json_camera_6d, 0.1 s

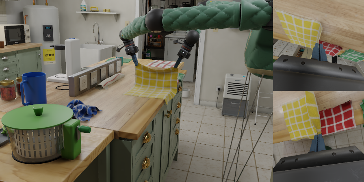R 256 -161 1743, -44 84 32, 33 -18 93, 2. L 1 -184 1828, 35 93 5, 33 -18 93, 2. Base. Camera 1400, 2 -96 -28
{"right": {"position": [0.256, -0.161, 1.743], "rotation": [-0.836, -0.514, 0.191, 0.325, -0.184, 0.928], "gripper": 0.002}, "left": {"position": [0.001, -0.184, 1.828], "rotation": [-0.874, 0.309, 0.375, 0.334, -0.180, 0.925], "gripper": 0.002}, "base": [0.000, 0.000, 0.000]}

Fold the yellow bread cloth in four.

{"right": {"position": [0.251, -0.155, 1.718], "rotation": [-0.845, -0.508, 0.168, 0.327, -0.242, 0.913], "gripper": 0.000}, "left": {"position": [-0.005, -0.178, 1.804], "rotation": [-0.866, 0.303, 0.397, 0.334, -0.239, 0.912], "gripper": 0.000}, "base": [0.000, 0.000, 0.000]}
